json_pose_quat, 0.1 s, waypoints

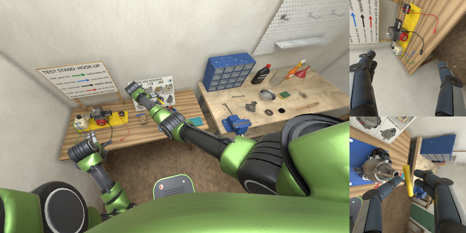R 690 -6 1148, 33 -74 -59, 24 -54 81, 26, tips 0 -22 146, 12 21 147, -12 21 146. L 426 386 1147, 69 33 -65, -58 -28 -76, 126, tips 0 75 145, 12 -74 147, -12 -74 147. Base. Head -12 58. Camera 102 -12 1834, 52 -11 -85, -21 -98 0
{"right": {"position": [0.690, -0.006, 1.148], "rotation": [0.444, 0.871, 0.188, 0.096], "gripper": 0.026, "thumb": [0.000, -0.022, 0.146], "index": [0.012, 0.021, 0.147], "middle": [-0.012, 0.021, 0.146]}, "left": {"position": [0.426, 0.386, 1.147], "rotation": [0.356, -0.768, 0.483, -0.225], "gripper": 0.126, "thumb": [0.000, 0.075, 0.145], "index": [0.012, -0.074, 0.147], "middle": [-0.012, -0.074, 0.147]}, "base": [0.000, 0.000, 0.000], "head": [-0.208, 1.014]}

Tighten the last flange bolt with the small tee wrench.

{"right": {"position": [0.684, 0.003, 1.177], "rotation": [0.445, 0.870, 0.190, 0.093]}, "left": {"position": [0.426, 0.385, 1.147]}, "base": [0.000, -0.001, 0.000], "head": [-0.215, 1.013]}
